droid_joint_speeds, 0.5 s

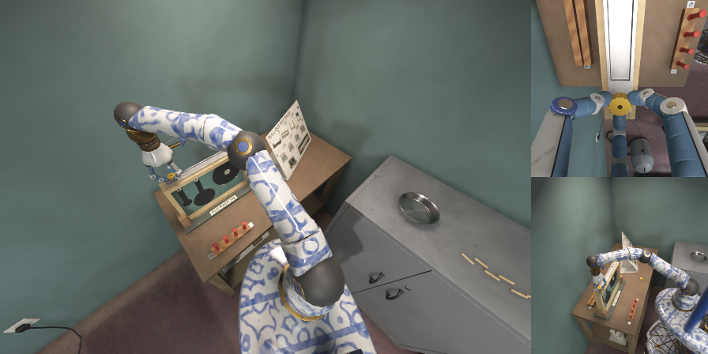R joints -14 61 71 55 -56 93 -113, 506 387 317, 1 0 -100, -100 3 -1, 23, tips 0 -19 145, 17 10 146, -17 10 146. Torso joints 577. Base. Camera 14 134 835, 61 -14 -78, -22 -97 0

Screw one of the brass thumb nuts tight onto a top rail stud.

[0.00, -0.02, -0.06, 0.00, 0.06, -0.03, 0.36, 0.94, 0.000, 0.000, 0.000, 0.000, 0.000, 0.000, 0.000, 0.000, 0.000, 0.000, 0.000, 0.000, 0.000]
